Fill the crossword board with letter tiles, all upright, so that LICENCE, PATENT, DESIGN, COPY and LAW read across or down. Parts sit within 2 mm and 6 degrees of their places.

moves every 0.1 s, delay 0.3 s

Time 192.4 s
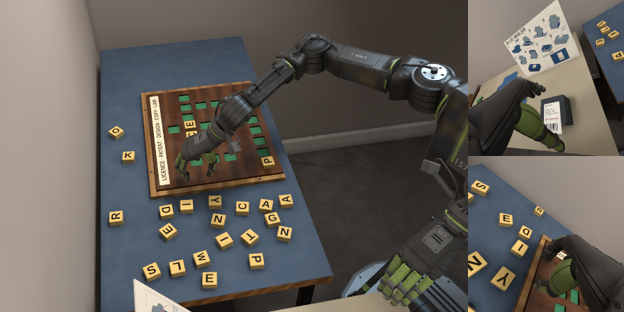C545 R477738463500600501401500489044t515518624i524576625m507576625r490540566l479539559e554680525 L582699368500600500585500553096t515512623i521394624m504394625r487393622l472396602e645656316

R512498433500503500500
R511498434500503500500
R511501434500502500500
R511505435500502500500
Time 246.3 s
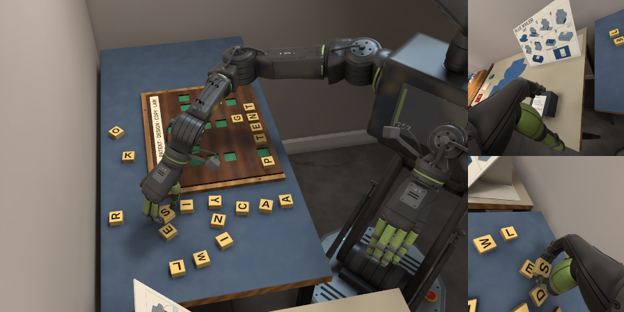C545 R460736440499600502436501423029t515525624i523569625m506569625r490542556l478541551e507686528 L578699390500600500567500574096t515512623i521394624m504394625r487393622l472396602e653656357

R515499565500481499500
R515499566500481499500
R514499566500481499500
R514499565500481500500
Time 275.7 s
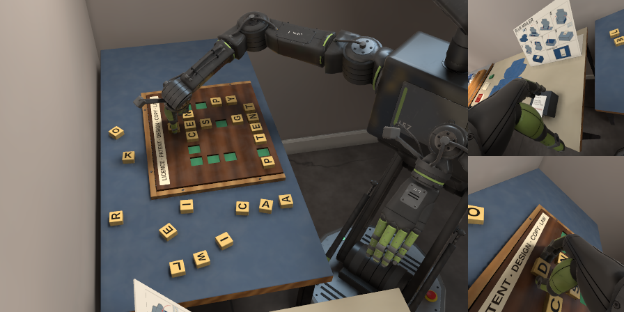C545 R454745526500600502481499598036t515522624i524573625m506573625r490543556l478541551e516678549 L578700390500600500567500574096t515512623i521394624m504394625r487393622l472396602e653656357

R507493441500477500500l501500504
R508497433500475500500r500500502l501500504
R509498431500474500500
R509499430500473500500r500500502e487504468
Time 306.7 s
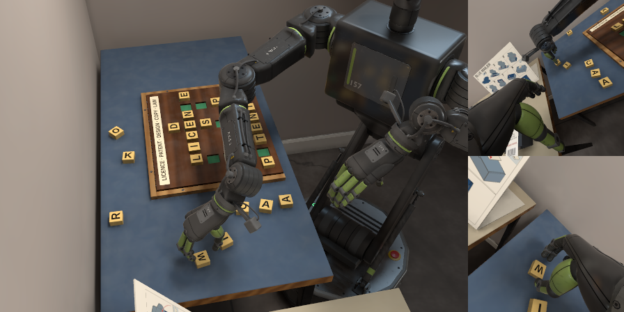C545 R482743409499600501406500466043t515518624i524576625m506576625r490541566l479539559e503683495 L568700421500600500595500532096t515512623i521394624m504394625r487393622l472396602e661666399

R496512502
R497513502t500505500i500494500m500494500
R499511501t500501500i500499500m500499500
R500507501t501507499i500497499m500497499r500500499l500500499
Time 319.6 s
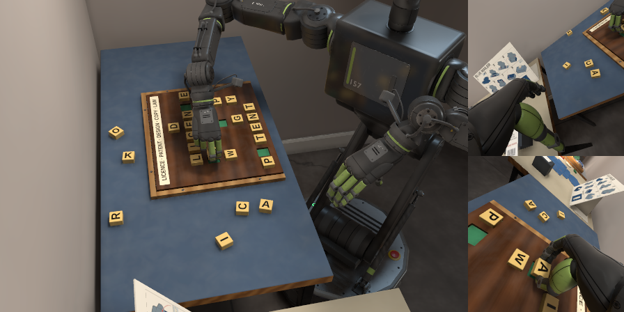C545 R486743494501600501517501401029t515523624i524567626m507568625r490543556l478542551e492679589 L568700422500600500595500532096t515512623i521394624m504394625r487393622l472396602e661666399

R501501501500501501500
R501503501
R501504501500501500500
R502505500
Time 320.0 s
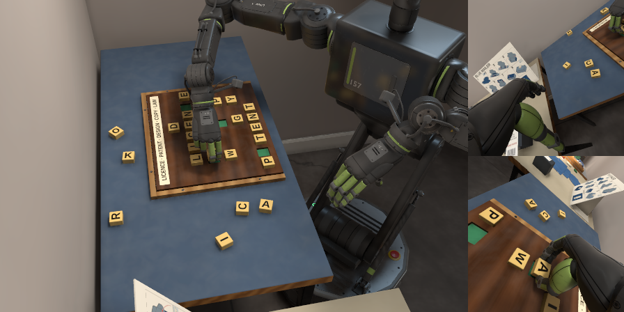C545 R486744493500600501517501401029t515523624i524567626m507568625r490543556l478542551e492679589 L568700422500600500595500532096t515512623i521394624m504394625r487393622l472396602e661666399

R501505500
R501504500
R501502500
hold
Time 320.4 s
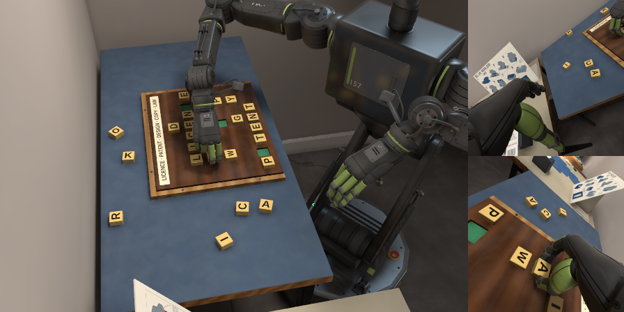C545 R486747494500600501516501401029t515523624i524567626m507568625r490543556l478542551e492679589 L568700422500600500595500532096t515512623i521394624m504394625r487393622l472396602e661666399

hold
Rt501509498i500496499m499496499
R501498500t500499500i500499500m500499500
R501497500t500498500i500502500m500502500
R501495500t500496500i500504500m500504500
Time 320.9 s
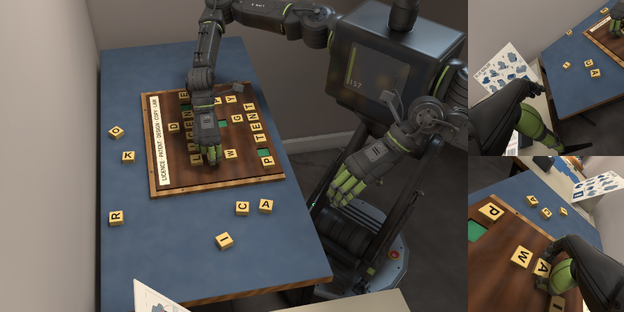C545 R486748494500600501516501401029t515523624i524567626m507568625r490543556l478542551e492680588 L568700422500600500595500532096t515512623i521394624m504394625r487393622l472396602e661666399

R501489501t500495500i500509500m500507500r500499502l500499501
R503483499t500496500i500507500m500506500r500496504l500500503
R509480492500502500500t500499500r500499505l500499504
R517480482500505500500r500499503
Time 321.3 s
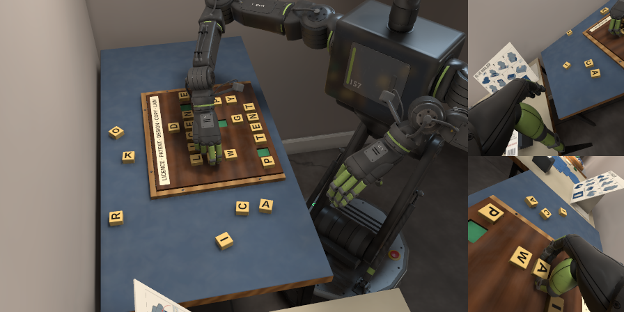C545 R486746494500600501516501401036t515520624i524570626m506571625r490543556l478542551e492680588 L568700422500600500595500532096t515512623i521394624m504394625r487393622l472396602e661666399

R528486470500508500500r500501504l501498505
R536493461500509500500l501498503e484506465
R540498457500510500500r500501503l501499503e482507455
R541499456500511500500r500500502
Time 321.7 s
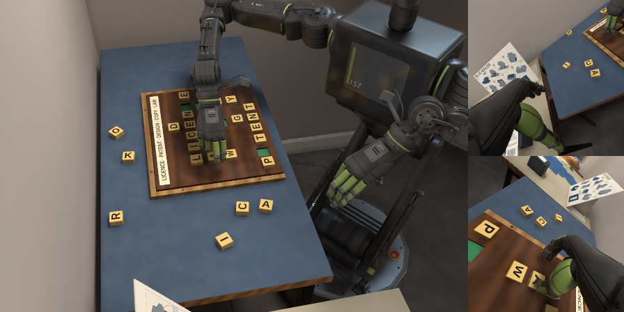C545 R491739488500600501511501401044t515517624i524576626m507576625r490541561l478540555e491679587 L568700422500600500595500532096t515512623i521394624m504394625r487393622l472396602e661666399

R543502455500512500500
R540504456500512500500r500499501l500500501
R536507461499510500500r500499501
R530508468499508500500i500499500
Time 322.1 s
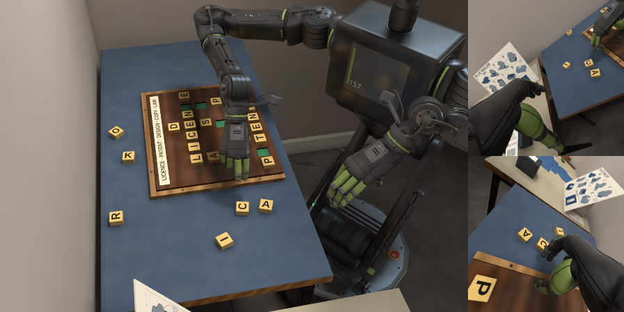C545 R510739467500600501494501400044t515517624i524576626m507576625r490541565l479539559e483684561 L568700422500600500595500532096t515512623i521394624m504394625r487393622l472396602e661666399

R519507480499505500500
R509505491500503500500
R503502499
R501500501
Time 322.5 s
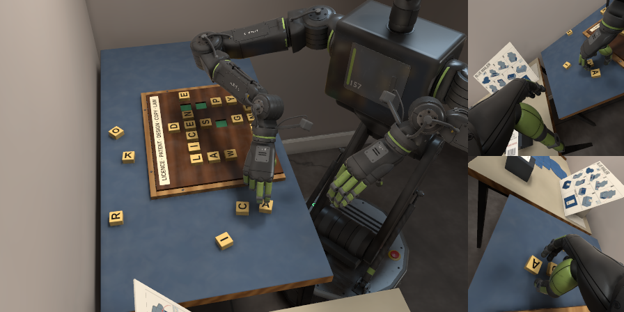C545 R522742453500600501483501402044t515518624i524576626m507576625r490540566l478539560e483690543 L568700421500600500595500532096t515512623i521394624m504394625r487393622l472396602e661666399

hold
hold
R498504499
R497509497
R498512498
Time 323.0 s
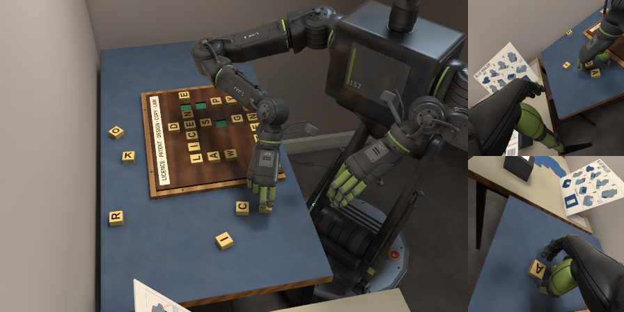C545 R523743452500600501481501402043t515518624i524575626m507576625r490540566l478539560e484692539 L568700422500600500595500532096t515512623i521394624m504394625r487393622l472396602e661666399

R499513499t500506500i500494500m500494500
R500511500t500511500m500489500
R501508501t500510500i500494500m500495500
R500504501t500504500i500494500m500495500
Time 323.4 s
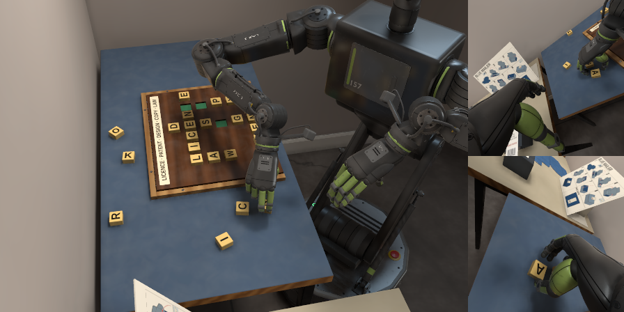C545 R522746451500600501481501402043t515518624i524575626m507576625r490540566l478539560e484694539 L568700422500600500595500532096t515512623i521394624m504394625r487393622l472396602e661666399

R500503501t501504499i499497499m500497499l500500499
Rt502511497i499494498m499494498r500500497l501500497
Rt502518495i499492498m499492497
Ri499493498r500500497l501501497
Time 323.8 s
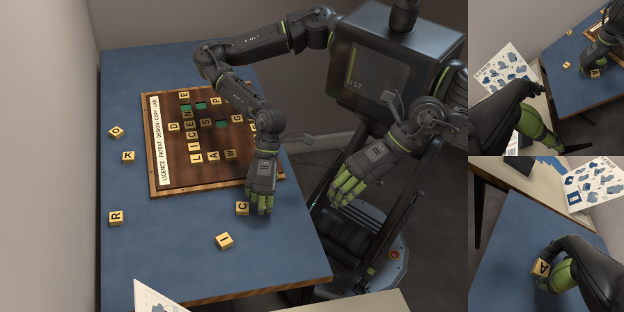C545 R522750451500600501481501402031t515523625i524569626m507569626r490540566l478539560e484696539 L568700422500600500595501532096t515512623i521394624m504394625r487393622l472396602e661666399

Ri499492498r500500497l501501497
R500499502
R500487502r500500497l500500498e497489500
R500473502
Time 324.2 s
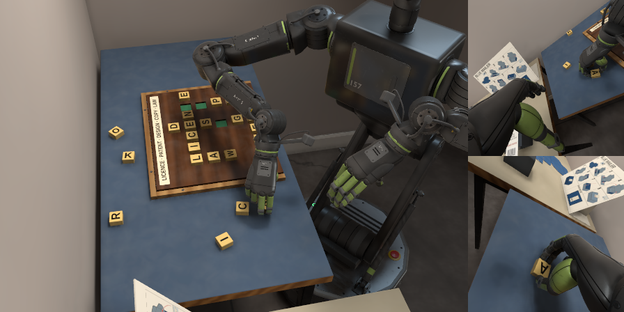C545 R522750451500600501481501402029t515524624i524568625m506568625r490540562l479540556e485696539 L568700422500600500595500532096t515512623i521394624m504394625r487393622l472396602e661666399

R501466504500497500500r500501497l500500498
R501469508500493500500
R501479516500483500500
R501490525500472500500r499501499l500501499
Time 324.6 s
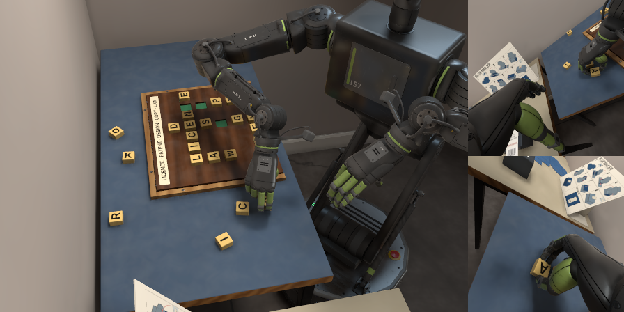C545 R522743451500600501481501402029t515524624i524568625m506568625r490540559l479540554e483690539 L568700421500600500595500532096t515512623i521394624m504394625r487393622l472396602e661666399

R500497532500465500500
R500498535499461500500
R501499536499460500500r500501499l500501499
R501500536500460499500
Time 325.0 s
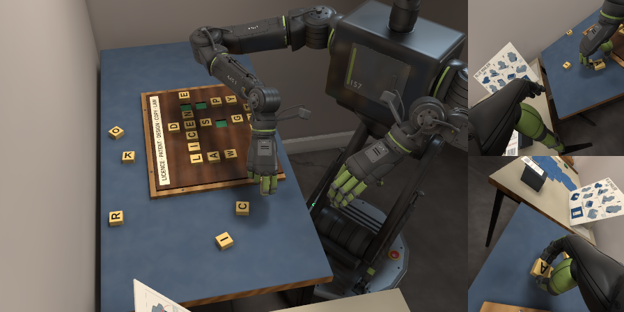C545 R522736457500600501505501400029t515524624i524568625m506568625r490541557l479540552e482686547 L568700421500600500595500532096t515512623i521394624m504394625r487393622l472396602e661666399

R501500536501459499500
R501500537501457500500
R501500537500457500500
R501500538501457500500e500499501
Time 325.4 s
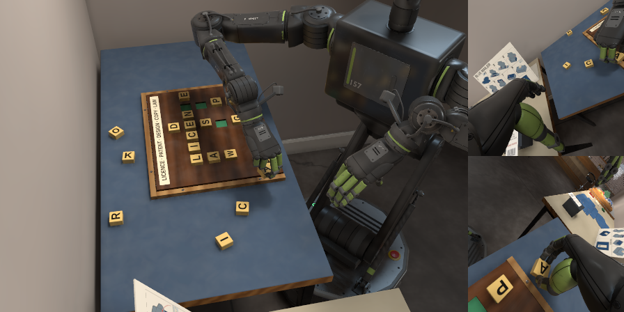C545 R522736472499600500559500419029t515524624i524568625m506568625r490542556l478542551e482683561 L568700422500600500595500532096t515512623i521394624m504394625r487393622l472396602e661666399

R501503537501458500500e499498498
R501508535501460500500
R501512528502468500500
R501514520502478500500
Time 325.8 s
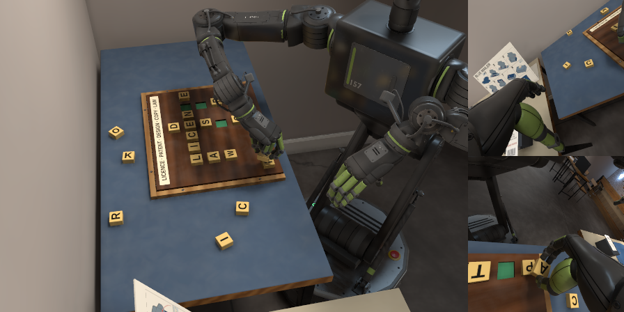C545 R523736488500600500595500469029t515524624i524568625m506568625r490542556l478542551e483683565 L568700422500600500595500532096t515512623i521394624m504394625r487393622l472396602e661666399

R500513511501488500500
R501509505
R501505501
Rt501517495
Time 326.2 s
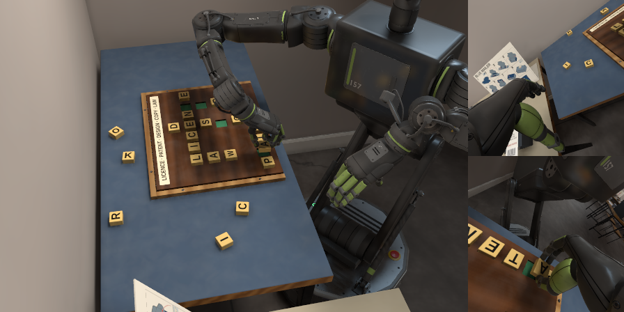C545 R523740499500600500599500516029t515524624i524568625m506568625r490542556l478542551e483685563 L568700422500600500595500532096t515512623i521394624m504394625r487393622l472396602e661666399

hold
hold
R501501502
R501503502500499501500
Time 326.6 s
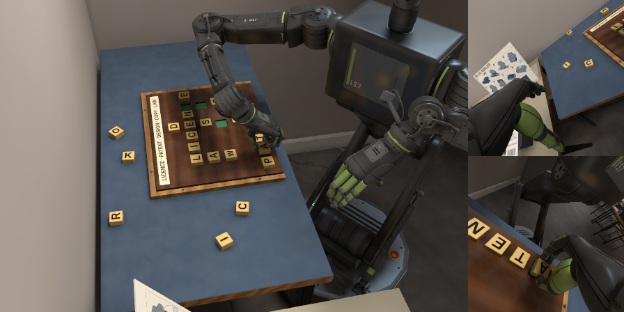C545 R523743501501600501598499520029t515524624i524568625m506568625r490542556l478542551e483686563 L568700422500600500595500532096t515512623i521394624m504394625r487393622l472396602e661666399

R501504502
R501505501
R501506500
R500505500
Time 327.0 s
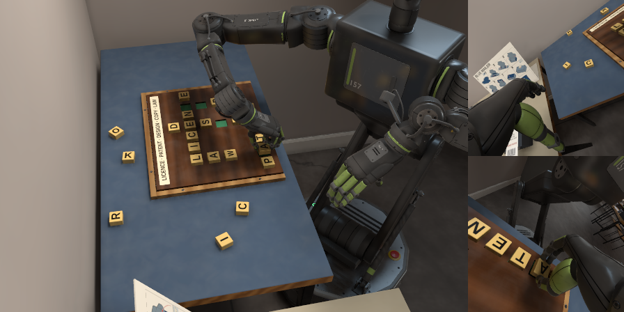C545 R523744501500600501598500520029t515524624i524568625m506568625r490542556l478542551e483686563 L568700422500600500595500532096t515512623i521394624m504394625r487393622l472396602e661666399

R500502501
hold
R501500501
hold
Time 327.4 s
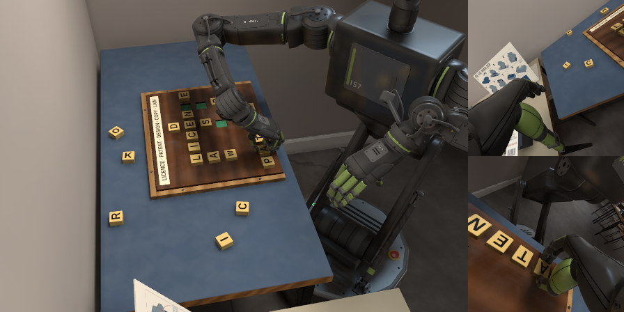C545 R523747501500600501598500521029t515524624i524568625m506568625r490542556l478542551e483687563 L568700422500600500595500532096t515512623i521394624m504394625r487393622l472396602e661666399

Rt500513497i499494499m500494498
Rt500504499i500498499m500498499
R501499501t500499500i500501500m500501500
R501498501t500497500i500503500m500503500
R500496500t500496500i500505500m500505500
R500491500t501495500i500506500m500507500r500500503l500498504
R500485498500501500500t501497500m500505500r500499504l500499503
R496482487500506500500m500502500r500500505l501498506
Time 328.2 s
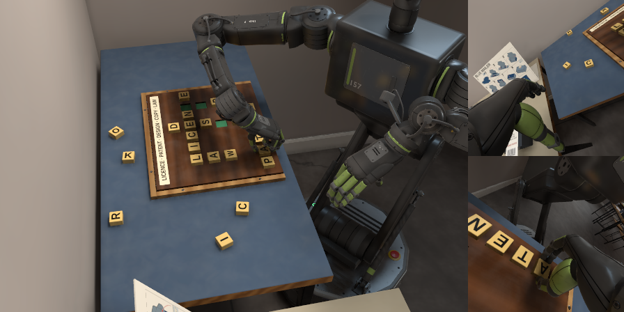C545 R523747501500600501598500520033t514522624i524570625m506570625r490542556l478542551e483687563 L568700422500600500595500532096t515512623i521394624m504394625r487393622l472396602e661666399

R491482473500513500500r500499505
R484488456500521500500r500500503l500500503e497497477
R478494442499527500500r500500502l500500502e497498471
R475497435499530500500r500500502e498500466
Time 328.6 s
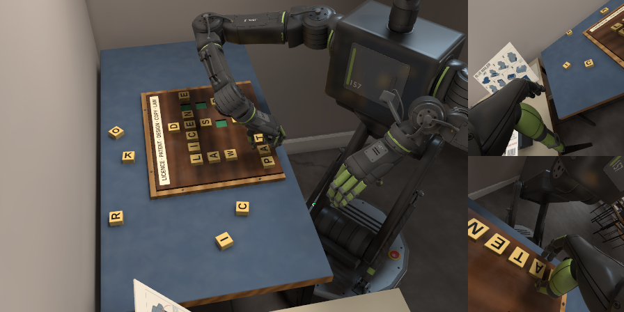C545 R522741499500600501599500517043t515518624i524575625m506576625r490542560l478540555e483686562 L568700422500600500595500532096t515512623i521394624m504394625r487393622l472396602e661666399

R476498434500531500500e500503464
R475498432499533501500r500499501l501500501e502502462
R475500432499533501500r500499501e504500461
R475502432499532501500e506498458
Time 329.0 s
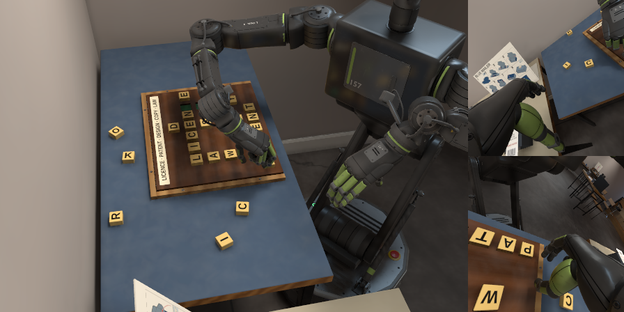C545 R513738476500600501598500480043t515518624i524576625m506576625r490541564l478539559e482685550 L568700422500600500595500532096t515512623i521394624m504394625r487393622l472396602e661666399

R475505433499531501500e509499456
R478506441499528501500
R482507452499523501500
R489507470499515501500
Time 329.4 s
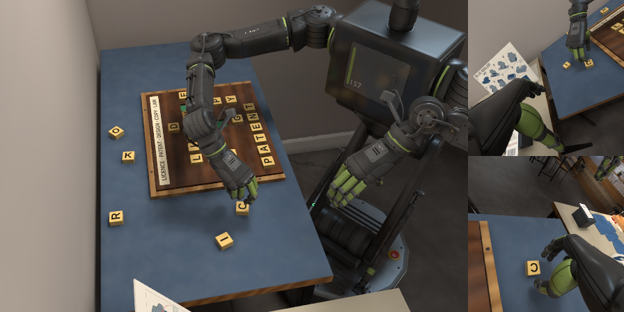C545 R501739443500600502574501433043t515518624i524576625m506576625r490540566l479539560e485685528 L568700422500600500595500532096t515512623i521394624m504394625r487393622l472396602e661666399

R495506487499508501500
R498503496
hold
hold
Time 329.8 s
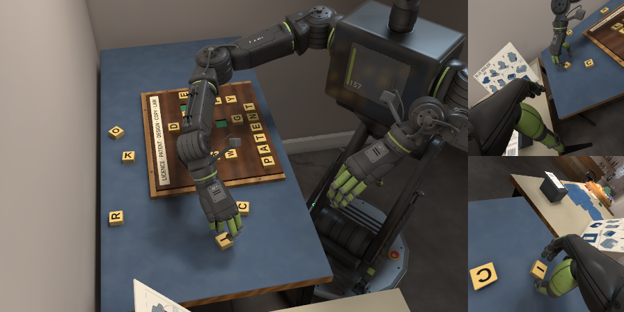C545 R495742426500600502553501415043t515518624i524576625m506576625r490540566l479539560e488686518 L568700421500600500595500532096t515512623i521394624m504394625r487393622l472396602e661666399

hold
hold
R500499502
hold
R500499502
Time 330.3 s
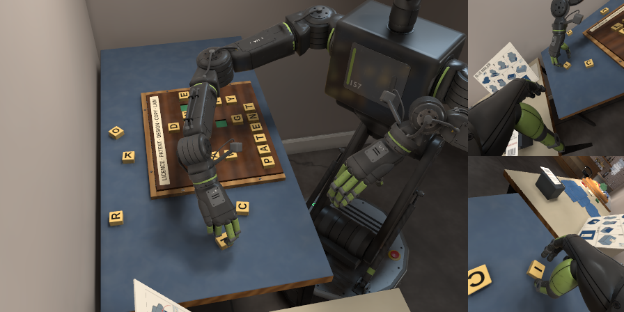C545 R494743424500600501551501414043t515518624i524576625m506576625r490540566l479539560e488686517 L568700421500600500595500532096t515512623i521394624m504394625r487393622l472396602e661666399

hold
hold
hold
R501504499
R501509497
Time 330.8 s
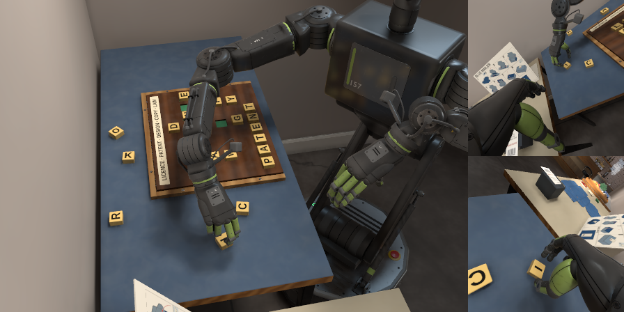C545 R494743425500600501551501414043t515518624i524576625m506576625r490540566l479539560e488686518 L568700422500600500595500532096t515512623i521394624m504394625r487393622l472396602e661666399

R501513497
R501513498t500505500i500495500m500495500
R501511499t500501500i500499500m500499500
R501507501t500507500i500498500m500498500r500500499l500500499
R500504502t500508500i500496500m500495500r500500501l499500500
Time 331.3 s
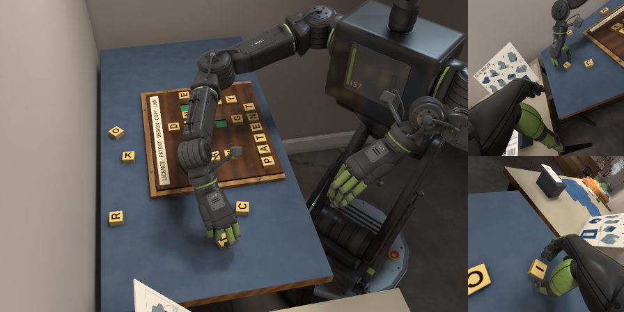C545 R494748423500600501551501414043t515518624i524575625m506576625r490540566l479539560e490689516 L568700421500600500595500532096t515512623i521394624m504394625r487393622l472396602e661666399

R500502501t500505500m500495500r500500501l500500501
R500500501t500499500i500496500m500495500l500500501
Rt500504499i500499499m500499499r500500499l501500499
Rt501512497i499497499m500497498r500500497l501500497
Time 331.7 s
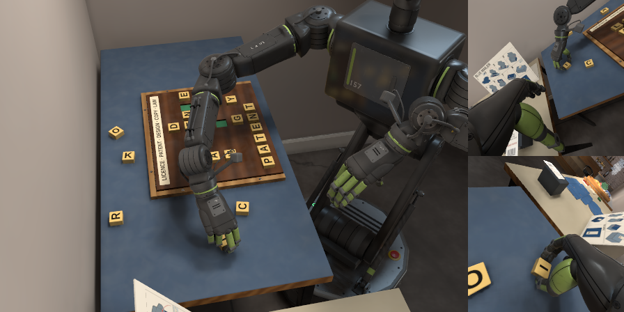C545 R495751423500600501551501414033t515524624i524572625m506572625r490540565l479539559e490691516 L568700422500600500595500532096t515512623i521394624m504394625r487393622l472396602e661666399

Rt502518496i499494499m500495498
R500497501t501516496m500493498r500500497l501500497
R500485501i499492499m500492498r500500497
R500471502r500500497l500500498e496484501
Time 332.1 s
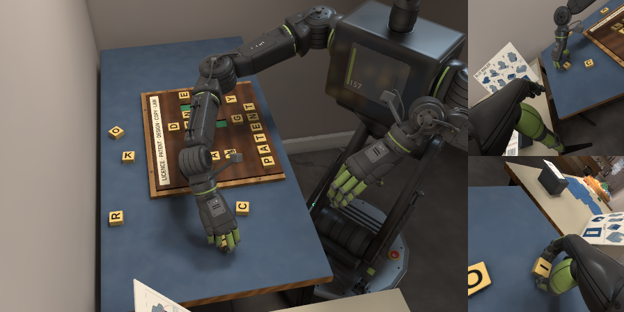C545 R494751423500600501551501414030t515525624i523570625m506570625r490540564l479539558e490691516 L568700421500600500595500532096t515512623i521394624m504394625r487393622l472396602e661666399

R501465506i499492498r500500497l500500498e494481506
R501469513500501500500r500500497l500500498e492484513
R500480531500503500500e486487531
R499491549500504500500r500501498l500501498
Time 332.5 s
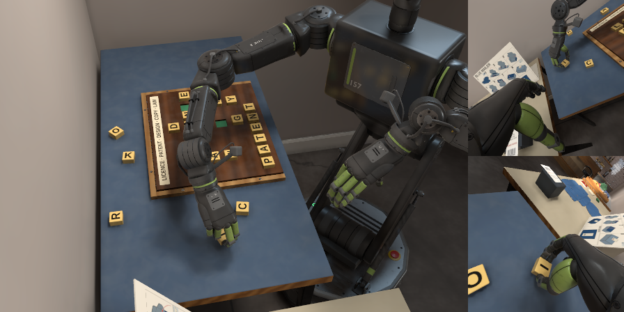C545 R494743424499600501551501414029t515526624i523570626m506570625r490540561l479539555e489688516 L568700421500600500595500532096t515512623i521394624m504394625r487393622l472396602e661666399

R498497563500505499500
R498499569500506499500
R498500571501506500500r499501498l500501499
R499500571501506500500
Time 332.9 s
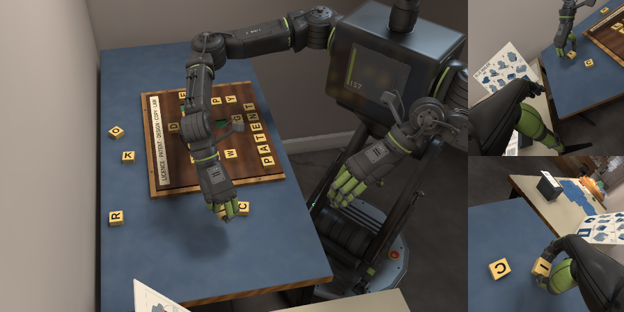C545 R494736439499600501547501412029t515526624i523570625m506570625r490541558l479540553e484682530 L568700421500600500595500532096t515512623i521394624m504394625r487393622l472396602e661666399

R499499572500506499500
R499500571500506499500r500502499l500501499
R498500571501506500500
R498500570501506500500
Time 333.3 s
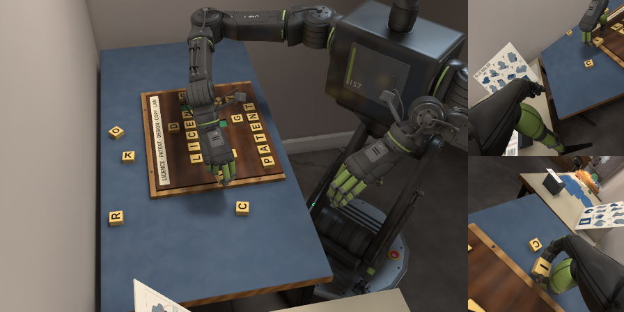C545 R493736469499600501538501408029t515526624i523570625m506570625r490542556l478541551e482680561 L568700422500600500595500532096t515512623i521394624m504394625r487393622l472396602e661666399

R498500570501506500500
R498501571501506499500
R498504567500506499500e548487550
R498508563500506500500
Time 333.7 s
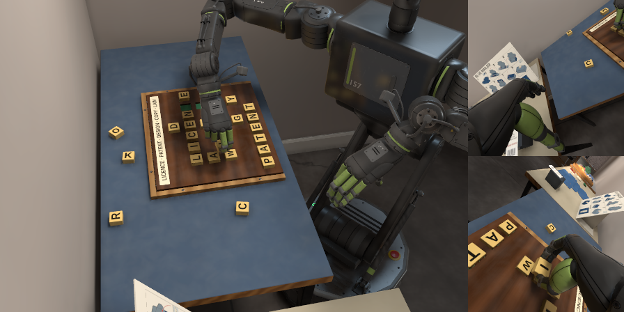C545 R492736499500600501530501404029t515526624i523570625m506570625r490543556l478542551e493677591 L568700422500600500595500532096t515512623i521394624m504394625r487393622l472396602e661666399

R499512547500504500500
R500514531501503500500
R499512515
R499508504
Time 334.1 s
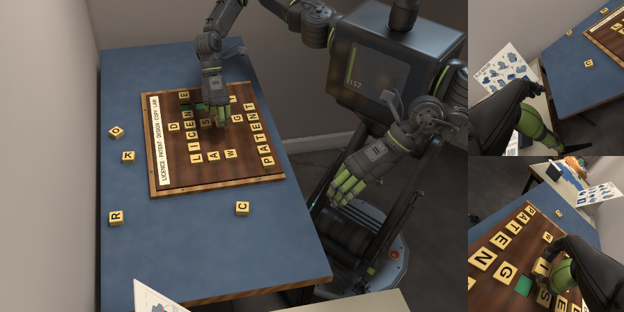C545 R491740530500600500520500402029t515526624i523570625m506570625r490543556l478542551e517670615 L568699422500600500595501532096t515512623i521394624m504394625r487393622l472396602e661666399

R500504499
hold
hold
hold
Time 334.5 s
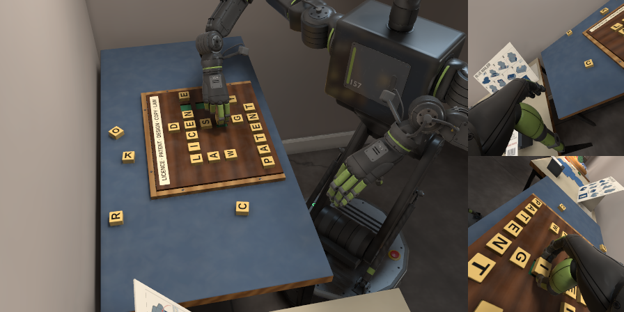C545 R491744534500600501519501402029t515526624i523570625m506570625r490543556l478542551e519669617 L568700422500600500595500532096t515512623i521394624m504394625r487393622l472396602e661666399

hold
hold
R501499498
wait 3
R500499501
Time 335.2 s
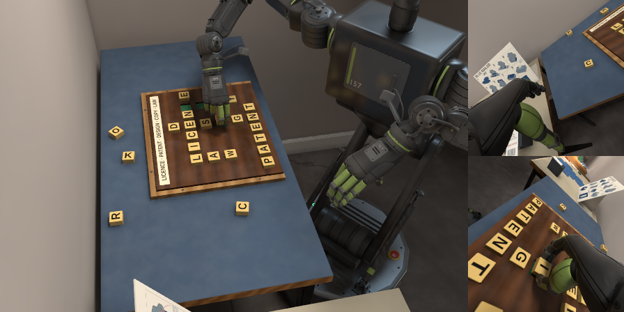C545 R491744533500600501519501402029t515526624i523570625m506570625r490543556l478542551e519669616 L568700422500600499595500532096t515512623i521394624m504394625r487393622l472396602e661666399

R500500503
R501501502
R501503500
R501504499
R500504500
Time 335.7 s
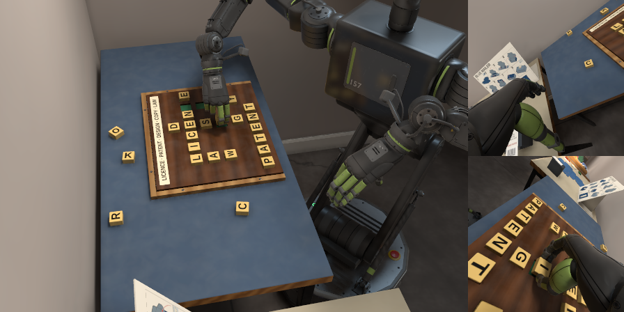C545 R491744534500600501519501402029t515526624i523570625m506570625r490543556l478542551e519669617 L568700422500600500595500532096t515512623i521394624m504394625r487393622l472396602e661666399

R500504500
R501504500
R501503500
hold
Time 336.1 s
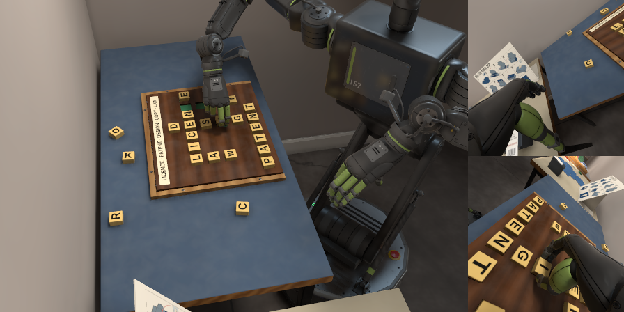C545 R491746534500600501519501402029t515526624i523570625m506570625r490543556l478542551e518669616 L568700422500600500595500532096t515512623i521394624m504394625r487393622l472396602e661666399

hold
hold
R500498500t500507499i500496499m500496499
Rt501500500i500499500m500499500
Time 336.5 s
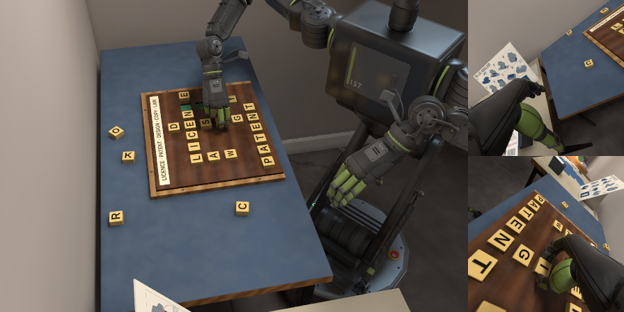C545 R491747534500600501519501402029t515526624i523570625m506570625r490543556l478542551e518669616 L568700422500600500595500532096t515512623i521394624m504394625r487393622l472396602e661666399

R501497500t500498500i500502500m500502500
R501495500t500496500i500504500m500504500
R500489499500501500500i500504500m500504500
R499484497500502500500t500497500r500499501l500500501
R492480486500506500500t500497500r500498504l500498504
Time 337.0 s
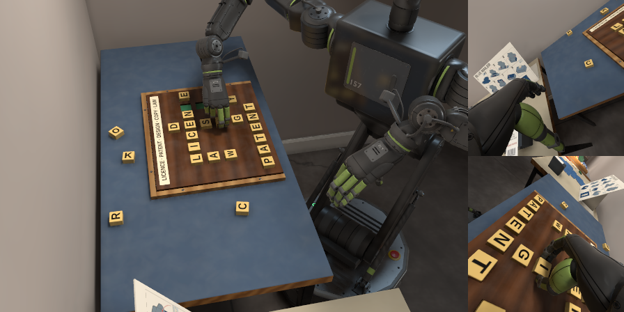C545 R491747534500600501519501402033t515524624i523572625m506572625r490543556l478542551e518669616 L568700422500600500595500532096t515512623i521394624m504394625r487393622l472396602e661666399

R483480471500512500500l500499503
R474486453500519500500t500498500r500499506l501498505
R468494441500525500500l501500503
R469497434500528500500r500500502l500500503
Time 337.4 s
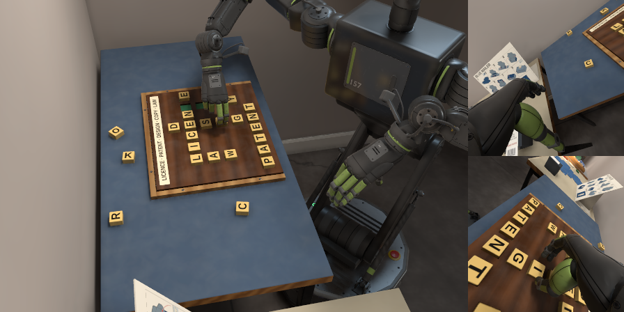C545 R489741532500600501515501401040t515521624i524575625m506575625r490542557l478541552e518669616 L568700422500600499595501532096t515512623i521394624m504394625r487393622l472396602e661666399

R475498435499528500500r500500502l500500502
R481498437499529500500r500500502
R487499438500530501500r500500502l501500501e465513443
R495498440500530501500r500500502l501500501
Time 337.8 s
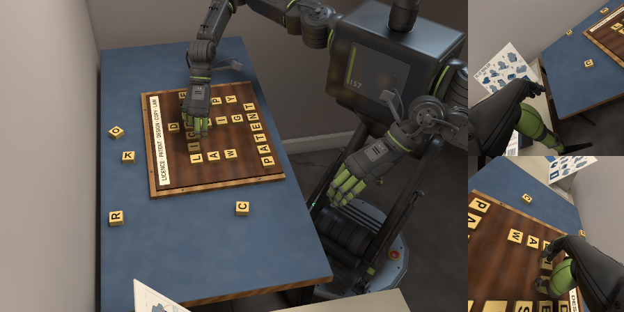C545 R477738508501600502481502402042t515519624i524575625m506575625r490541563l478540557e501673602 L568700422500600499595500532096t515512623i521394624m504394625r487393622l472396602e661666399

R502497443500530501500
R511499448500531501500r500499501l500499501
R518499453500530502500
R528499458500530501500
